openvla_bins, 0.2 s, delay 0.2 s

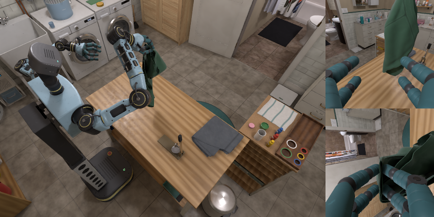R -71 -338 1049, 63 -2 77, -48 77 42, 0, tips 19 -5 132, 19 10 132, -19 8 132, -19 -7 131. L -429 -367 1267, 96 18 21, -3 82 -57, 63, tips 18 39 131, 19 -39 131, -19 -39 131, -19 39 131. Base. Camera 1334, 1 -57 -82

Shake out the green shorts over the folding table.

126 128 132 127 134 145 1 128 128 128 128 128 128 128 128 128 128 128 128 128 128 128 128 128 128 142 128 128 128 128 128 128 128 128 128 128 128 128 128 128 128
